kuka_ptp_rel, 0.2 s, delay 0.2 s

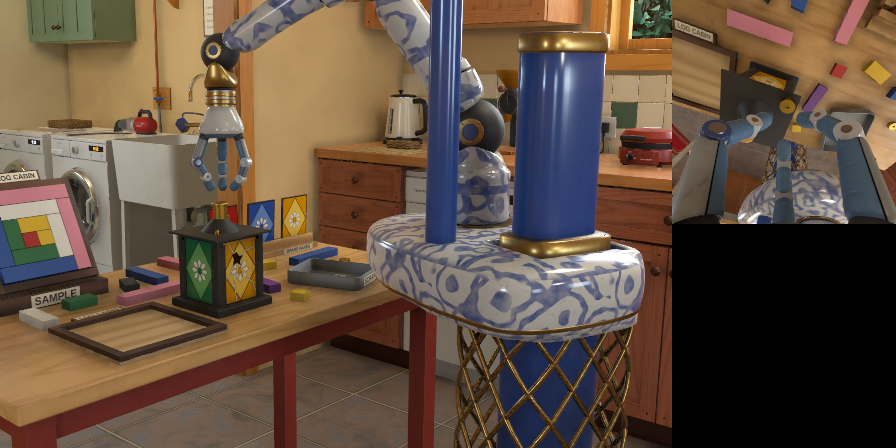R joints -47 28 4 94 4 60 130, 345 383 223, -9 4 -99, 16 -99 -6, 34, tips 0 -25 146, 22 12 147, -22 12 146. Torso joints 573. Base. Camera -1143 913 441, 87 -46 -19, -46 -89 0

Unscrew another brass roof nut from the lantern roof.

PTP_REL {A1 -2.16, A2 1.08, A3 -2.94, A4 1.39, A5 1.90, A6 -2.61, A7 11.98}
GRIP(34.1)
